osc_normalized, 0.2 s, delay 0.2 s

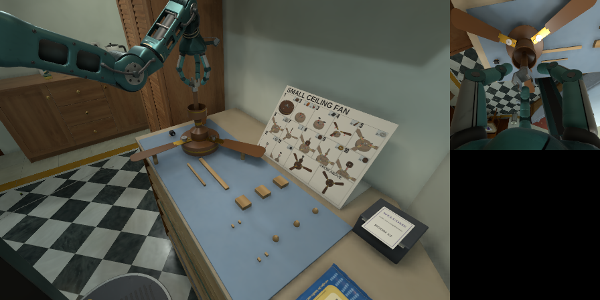R 619 240 318, 0 0 -100, -60 -80 0, 50, tips 0 -34 152, 29 17 153, -29 17 152. Base. Camera 278 -506 566, 43 69 -58, 84 -54 -2

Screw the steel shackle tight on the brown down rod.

[-0.021, 0.010, 0.001, 0.004, 0.001, 0.013, 0.32, 0.000, 0.000, 0.000, 0.000, 0.000, 0.000, 0.000, 0.000, 0.000, 0.000, 0.000, 0.000]
